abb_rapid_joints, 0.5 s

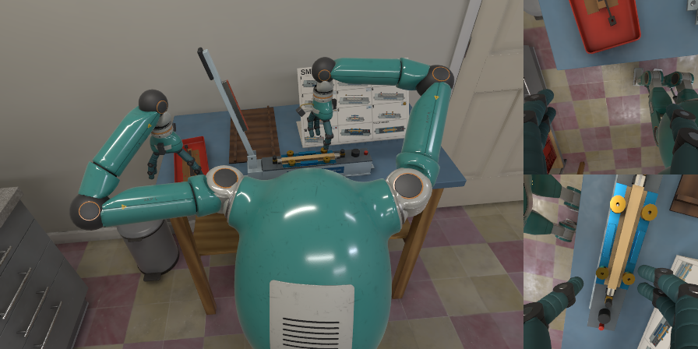R joints 145 54 -77 110 122 -92 64, 384 -27 159, -1 1 -100, 90 43 -1, 64, tips 0 -41 146, 12 40 147, -12 40 147. L joints 127 147 -54 137 -45 115 -60, 184 404 173, 0 0 -100, 0 -100 0, 126, tips 0 75 145, 12 -74 147, -12 -74 147. Torso joints 353. Base. Camera -548 11 826, 74 13 -66, 11 -99 -8
T_ROB_R: MoveAbsJ [144.8,53.8,-77.3,110.0,122.3,-92.2,64.0], vmax, fine, tool0;
T_ROB_R: g_MoveTo 63.8;
T_ROB_R: Set_thumb [0.0,-41.2,146.0];
T_ROB_R: Set_index [11.5,39.6,147.2];
T_ROB_R: Set_middle [-11.5,39.8,147.3];
T_ROB_L: MoveAbsJ [126.5,146.7,-54.4,136.5,-44.9,115.2,-60.3], vmax, fine, tool0;
T_ROB_L: g_MoveTo 126.1;
T_ROB_L: Set_thumb [0.0,75.1,145.5];
T_ROB_L: Set_index [11.5,-74.0,146.6];
T_ROB_L: Set_middle [-11.5,-74.0,146.6];
Set_torso [353.4];
Set_base [0.0,0.0,0.0];

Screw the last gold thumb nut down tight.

T_ROB_R: MoveAbsJ [141.5,46.5,-66.5,100.1,120.2,-102.8,5.7], vmax, fine, tool0;
T_ROB_R: g_MoveTo 79.5;
T_ROB_R: Set_thumb [0.0,-48.1,145.8];
T_ROB_R: Set_index [11.5,47.4,146.9];
T_ROB_R: Set_middle [-11.5,47.5,147.0];
T_ROB_L: MoveAbsJ [126.5,146.7,-54.3,136.5,-44.8,115.2,-60.3], vmax, fine, tool0;
Set_base [-0.1,0.1,0.0];
